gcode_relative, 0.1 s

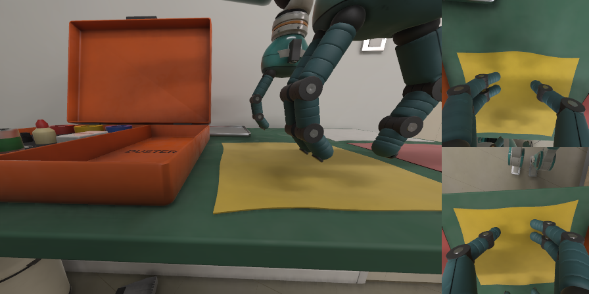R 345 -72 953, 1 0 -100, -17 99 0, 47, tips 0 -33 146, 12 31 146, -12 32 146. L 518 -38 957, 0 1 -100, 17 -99 -1, 48, tips 0 33 145, 12 -32 147, -12 -32 147. Base. Head 12 14. Camera 190 19 980, 95 19 -25, 20 -98 0

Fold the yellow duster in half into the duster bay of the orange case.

T1 G91 G1 X0.1 Y-0.1 Z-1.2
T2 G91 G1 X-0.4 Y-0.4 Z-2.1 A0.0 B0.0 C0.0 S47.8
